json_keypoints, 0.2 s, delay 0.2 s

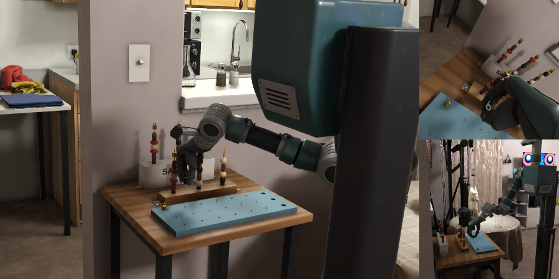R 535 10 95, 5 0 -100, 100 0 5, 9, tips 15 34 125, 24 59 126, 6 59 126, -9 40 60, -21 40 54. Base. Camera -636 640 574, 83 -49 -26, -50 -86 5
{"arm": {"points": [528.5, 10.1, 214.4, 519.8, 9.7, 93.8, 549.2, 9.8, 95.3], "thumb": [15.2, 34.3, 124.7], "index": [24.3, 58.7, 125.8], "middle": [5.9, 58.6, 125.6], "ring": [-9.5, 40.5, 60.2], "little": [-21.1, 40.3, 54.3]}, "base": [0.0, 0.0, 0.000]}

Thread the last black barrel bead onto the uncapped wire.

{"arm": {"points": [553.7, -74.3, 271.6, 549.4, -74.4, 151.3, 569.3, -74.3, 152.2], "thumb": [16.0, 41.6, 122.7], "index": [22.7, 55.3, 124.7], "middle": [5.9, 55.3, 124.4], "ring": [-10.5, 41.6, 59.1], "little": [-20.4, 40.4, 54.8]}, "base": [0.0, -0.1, 0.000]}
